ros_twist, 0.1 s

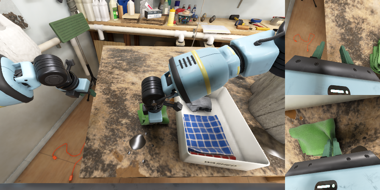R 443 -60 47, 13 -14 -98, -99 -2 -13, 7. L 539 263 111, 41 -4 -91, -8 -100 0, 50. Base. Head 0 47. Camera 183 0 484, 68 0 -73, 0 -100 0

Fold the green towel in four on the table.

right_twist: {linear: {x: 0.000, y: 0.000, z: 0.000}, angular: {x: 0.00, y: 0.00, z: 0.00}}
right_gripper: {position: 0.004}
left_twist: {linear: {x: 0.000, y: 0.000, z: 0.000}, angular: {x: 0.00, y: 0.00, z: 0.00}}
left_gripper: {position: 0.050}
cmd_vel: {linear: {x: 0.000, y: 0.000}, angular: {z: 0.00}}
head: {pan: 0.00, tilt: 0.00}
